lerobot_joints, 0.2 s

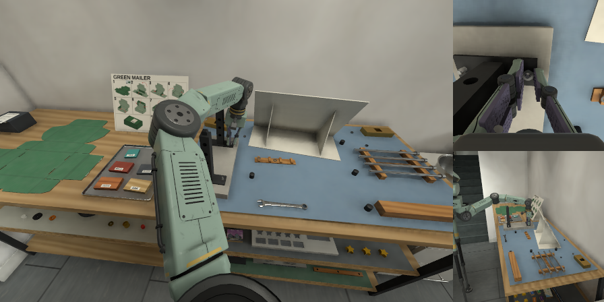R joints -27 110 111 63 69 84 157, 876 -1 69, 2 12 -99, -14 -98 -12, 14. Torso joints 599. Base. Camera 240 3 556, 75 3 -66, 3 -100 0
{"j1.pos": -26.9, "j2.pos": 110.1, "j3.pos": 110.9, "j4.pos": 63.3, "j5.pos": 69.0, "j6.pos": 84.2, "j7.pos": 156.7, "grip.pos": 11, "t1.pos": 598.6, "forward.pos": 0.0, "left.pos": 0.0, "turn_left.pos": 0.0}

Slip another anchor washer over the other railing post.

{"j1.pos": -26.6, "j2.pos": 109.9, "j3.pos": 110.9, "j4.pos": 62.5, "j5.pos": 68.8, "j6.pos": 84.8, "j7.pos": 157.1, "grip.pos": 24, "t1.pos": 598.6, "forward.pos": 0.1, "left.pos": -0.2, "turn_left.pos": 0.0}
